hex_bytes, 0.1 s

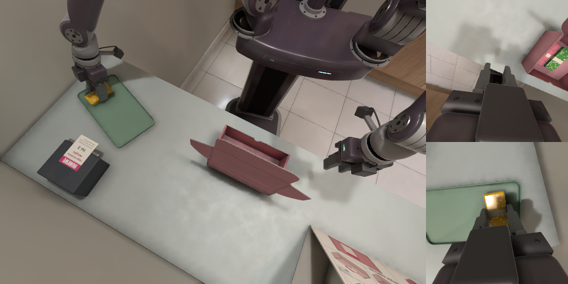R -349 611 407, -18 97 -18, -73 0 69, 42. L 360 509 138, 0 100 0, -98 0 19, 30. Base. Camera 1488, 6 93 36, 100 -7 0

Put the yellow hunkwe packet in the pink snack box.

8007FE72C80080080092E800800800800800800ADB800800800
